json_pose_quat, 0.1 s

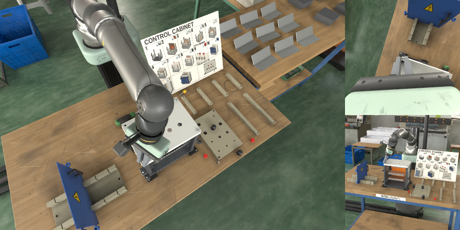R 790 -85 240, 15 -34 -93, -92 -40 0, 9. Base. Camera 935 -81 750, -40 26 -88, 52 86 2
{"arm": {"position": [0.790, -0.085, 0.240], "rotation": [0.105, 0.821, -0.538, 0.160], "gripper": 0.009}, "base": [0.000, 0.000, 0.000]}

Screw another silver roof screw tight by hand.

{"arm": {"position": [0.790, -0.086, 0.238], "rotation": [0.106, 0.821, -0.539, 0.159], "gripper": 0.000}}
